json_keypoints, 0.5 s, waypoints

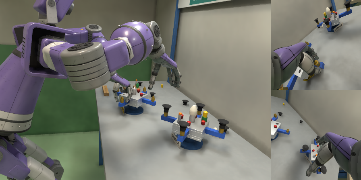R 433 -369 250, 0 0 -100, 100 0 0, 96, tips 15 -12 123, 21 106 124, 4 106 125, -13 107 122. L 403 -110 103, 2 -1 -100, -89 46 -2, 31, tips 15 -24 125, 23 -70 126, 7 -70 125, -10 -40 65. Base. Camera -81 -939 468, 53 79 -31, 84 -54 6
{"right": {"points": [432.6, -369.4, 370.3, 374.7, -369.2, 250.2, 490.7, -369.2, 250.3], "thumb": [15.0, -12.0, 123.1], "index": [21.1, 105.7, 124.2], "middle": [4.0, 106.2, 125.3], "ring": [-12.5, 106.7, 121.6]}, "left": {"points": [400.2, -108.9, 222.5, 380.4, -98.2, 102.0, 425.6, -121.6, 103.2], "thumb": [14.6, -23.6, 124.6], "index": [23.4, -69.6, 125.7], "middle": [6.5, -69.6, 124.8], "ring": [-10.0, -40.2, 65.3]}, "base": [0.0, 0.0, 0.000]}

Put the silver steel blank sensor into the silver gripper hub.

{"right": {"thumb": [14.9, -11.9, 123.1], "ring": [-12.6, 106.7, 121.6]}, "left": {"points": [402.2, -97.6, 262.1, 382.7, -87.0, 141.5, 427.4, -110.2, 142.7], "thumb": [14.6, -24.6, 124.6], "index": [23.4, -69.8, 125.7], "middle": [6.5, -69.9, 124.9], "ring": [-9.9, -40.2, 66.0]}, "base": [-0.1, 0.2, 0.000]}
